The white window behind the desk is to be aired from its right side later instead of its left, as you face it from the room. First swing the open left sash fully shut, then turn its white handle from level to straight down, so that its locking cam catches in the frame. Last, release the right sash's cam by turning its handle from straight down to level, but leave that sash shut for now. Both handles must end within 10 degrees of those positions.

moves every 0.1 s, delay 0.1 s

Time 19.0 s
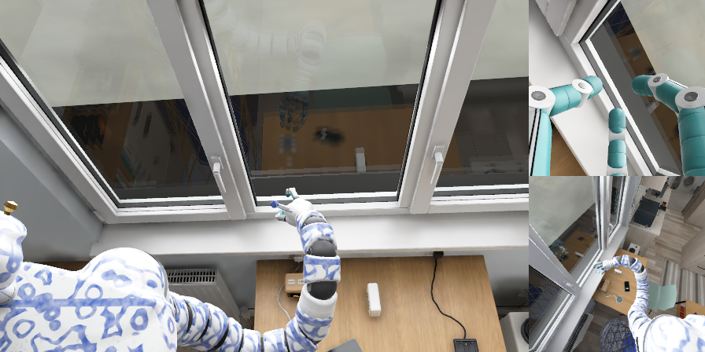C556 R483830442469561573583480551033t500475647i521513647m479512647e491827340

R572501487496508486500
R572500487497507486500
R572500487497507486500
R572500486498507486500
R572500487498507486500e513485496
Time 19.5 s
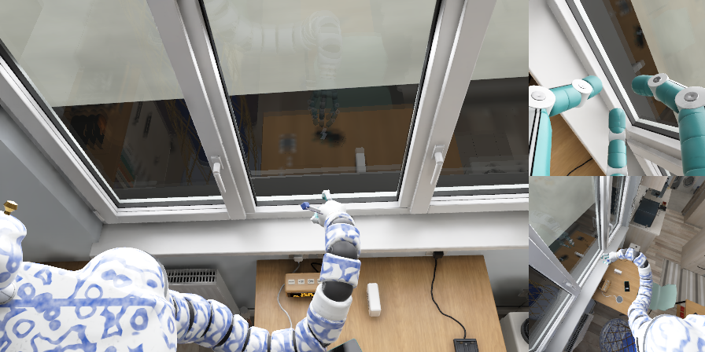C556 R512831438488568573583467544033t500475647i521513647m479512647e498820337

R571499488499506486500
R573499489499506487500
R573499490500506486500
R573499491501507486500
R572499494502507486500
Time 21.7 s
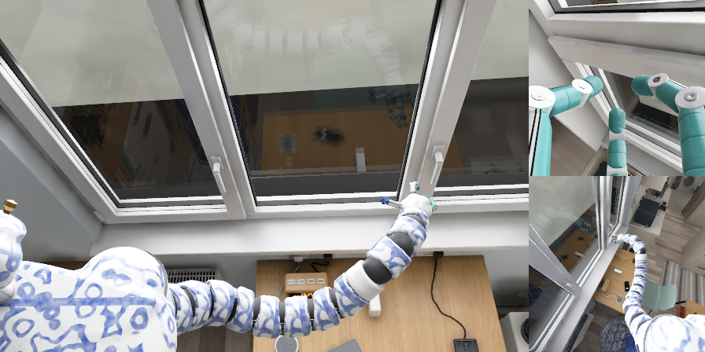C556 R582832441529560575569433526033t500475647i521513647m479512647e510815353

R499499501t500501500i498499500m501499500
R499499510501500498500t500505500i495497500m504497500
R500499521
R502499532502500497500t500505500i495497500m505497500
R505498537t500505500i495497500m505497500
R510498535t500503499i495497498m504498498
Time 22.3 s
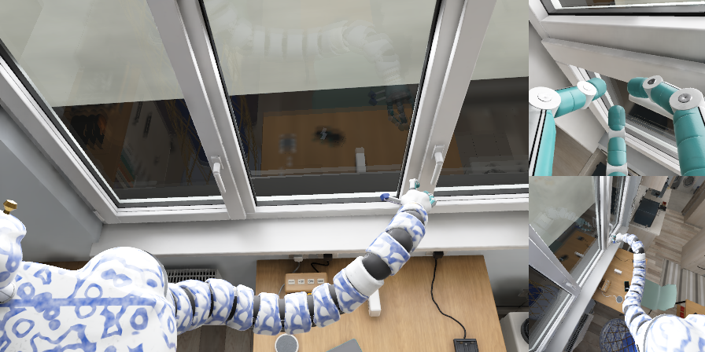C556 R582832446530558575568432526023t500480647i517510647m483510647e510816358

R514498530501500498500t500510496i487492493m512493494
R517500518501500495500t500503499i495497498m505497498
R518502508500500491500t500507497i491495496m509495496
R519501501500500485500t500495502i506503503m495503503
R519502499500500481500t500496502i506504503m493506505
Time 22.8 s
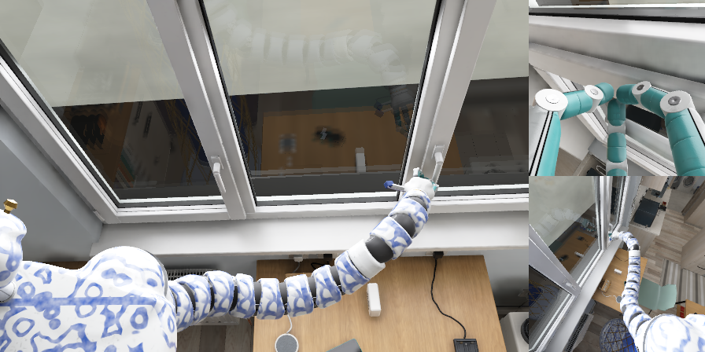C556 R588832457532556576565428525002t500488644i507504644m493502642e512814369

R522503499500499478500t500497502m489511507
R526503501501498475500m486513508
R529503502500498474500m481518511
R532501502501498473500m474523515
R532498503500498472500m468528518
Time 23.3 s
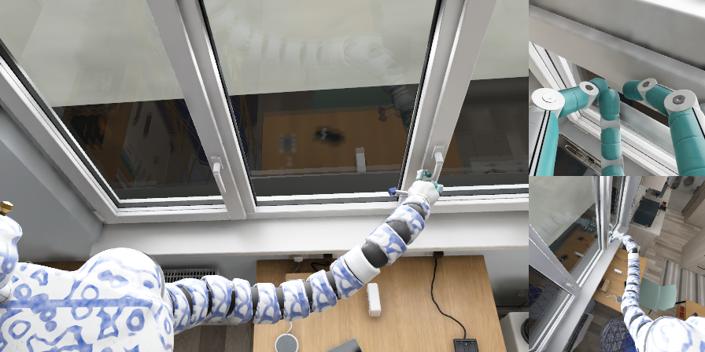C556 R595832456545544577543413525013t500481648i513508646m504490633e509822368

R532495504500498472500t500504499m463531519
R531492505500498472500m459535519
R530490506499498472500t500504498m455538518
R529487507499498472500t500503499m452541518
R528484508499497473500t500502499m449543516
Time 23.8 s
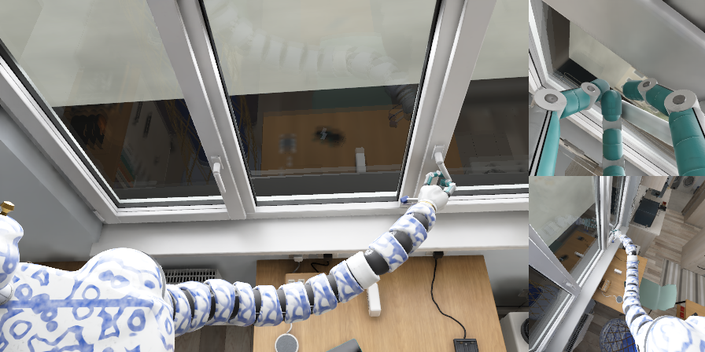C556 R605831455556525579509404525010t500483647i513508646m502493635e509830369

R527481509499497473500m453542514
R526479509498497473500m458539510
R523477509498497473500t500499500m463537508
R521474510498497473500
R519470510497497473500
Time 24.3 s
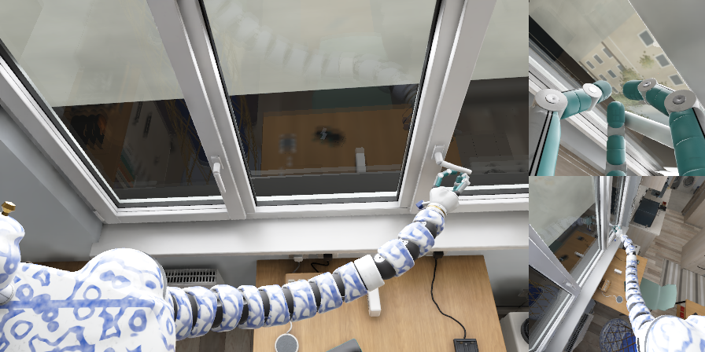C556 R615826454560505580474407525013t500485646i513508646m487507645e512834371

R517467510496497473500m468532506
R513467511496497474500m470531505
R510468511496498476500m471531505
R507472511497498480500m473530505
R505473511497499484500m474530505
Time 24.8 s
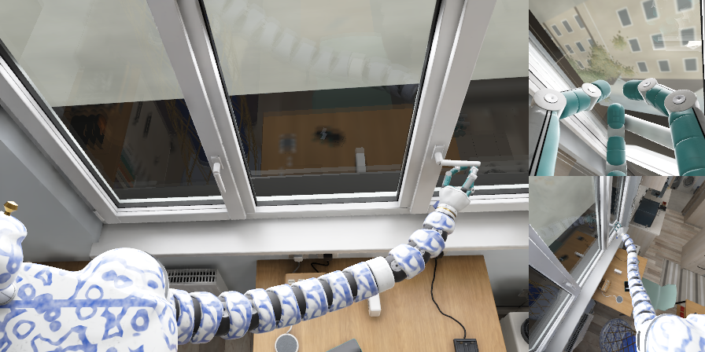C556 R620819454557486581443422526016t500484646i513508646m484508647e519830370

R502481511498499492500m475530505
R499489510498499499500
R497498508498499506500m476530505
R495505506499499510500m477529505
R495510500499499510500m480527504
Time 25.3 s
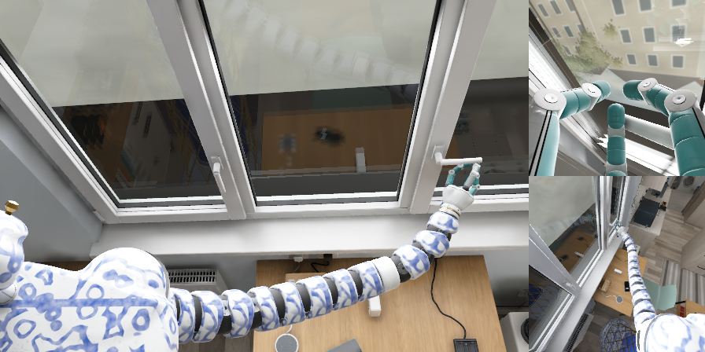C556 R622816454555481581436428526018t500484646i513508646m482510648e521828370

R496513493499499507500m484524503
R496513483499499504500m491519501
R496511472m498512500
R496507463m503503500
R497505458m512489498
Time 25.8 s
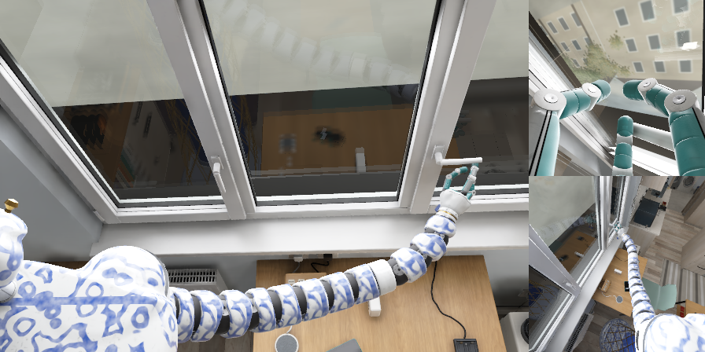C556 R620822452556486582443422526034t500484646i513508646m469531652e519831368

R496501461m517481496
R496499468m515480495
R496498478m508485496
hold
hold
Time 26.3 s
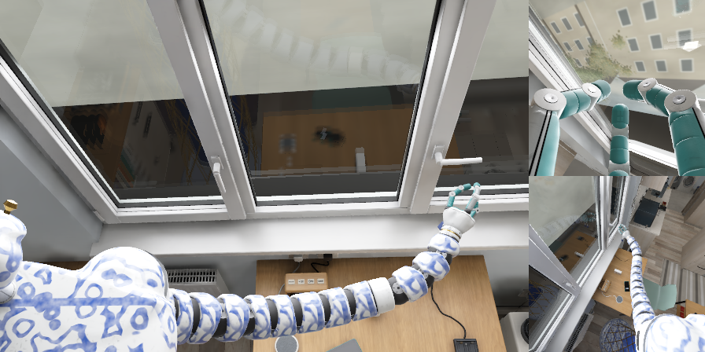C556 R620823438556487582443422526017t500484646i513508646m485511648e517836358

Rm501499499
hold
hold
R493500491t500489500i510505500m491506500
R488502482t500477500i520511500m480511500
R480505470t500470500i529517500m471517500
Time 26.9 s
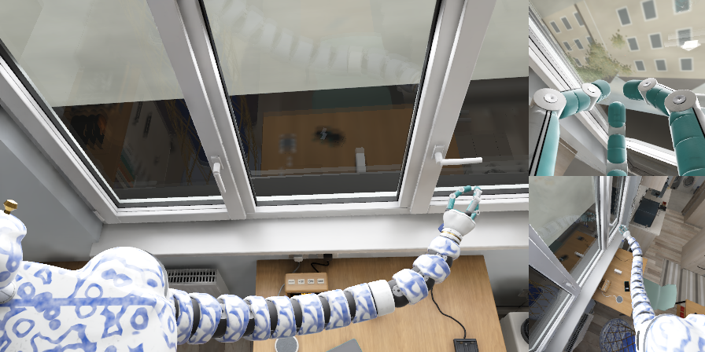C556 R620823436556487582443422526018t500482647i514509647m485509646e517837357

R475506462t500464500i533519500m466519500
R471509458t500461500i535520500m465520500
R471509458t500466500i530517500m470517500
R474507462t500481500i521512499m479512499
R478507470t500492500
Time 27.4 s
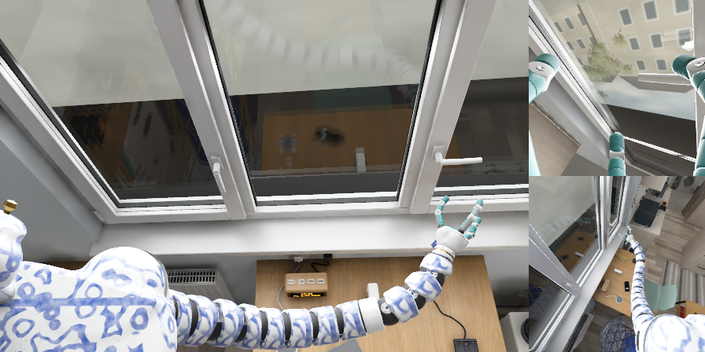C556 R612826422556487582443422527125t500428648i560535648m439535648e508845347

R485503480t500494499
Rt500495499
Rt500498499
Rt500501500
hold
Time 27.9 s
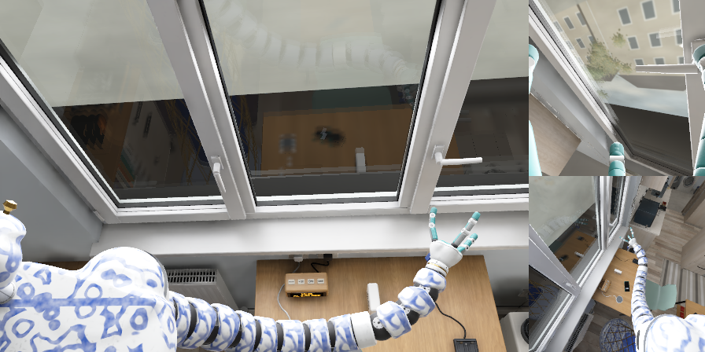C556 R607828414556487582443422526142t500417646i571541647m429541647e503850341

hold
hold
hold
hold
hold
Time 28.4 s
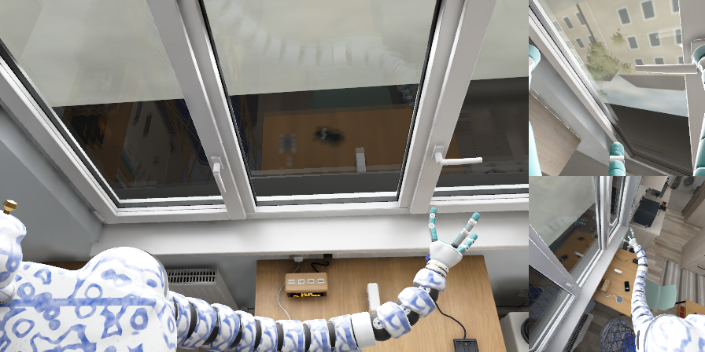C556 R607828414556487582443422526142t500418647i571541647m429541647e503850341

hold
hold
hold
hold
hold
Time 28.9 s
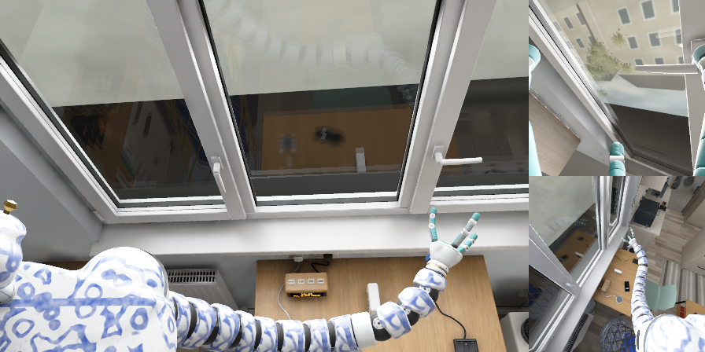C556 R607828414556487582443422526142t500418647i571541647m429541647e503850341

done
